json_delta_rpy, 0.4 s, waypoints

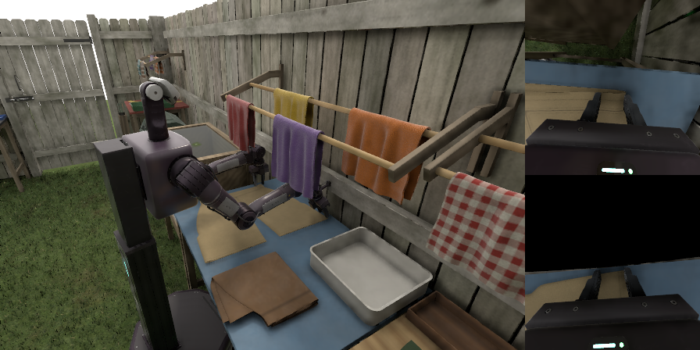R 697 -304 28, 44 -9 -89, -21 -98 0, 40. L 655 155 26, 0 0 -100, 98 -21 0, 40. Base. Camera -277 -1001 811, 57 69 -44, 77 -64 -1

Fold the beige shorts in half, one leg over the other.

{"right": {"position": {"x": 1.2, "y": -0.5, "z": -10.5}, "rotation": {"roll": -0.1, "pitch": -0.3, "yaw": 0.0}}, "left": {"position": {"x": -0.7, "y": 0.6, "z": -10.3}, "rotation": {"roll": 0.0, "pitch": -0.1, "yaw": 0.0}}, "base": {"forward": 0.3, "left": -0.1, "turn_left": 0.0}}
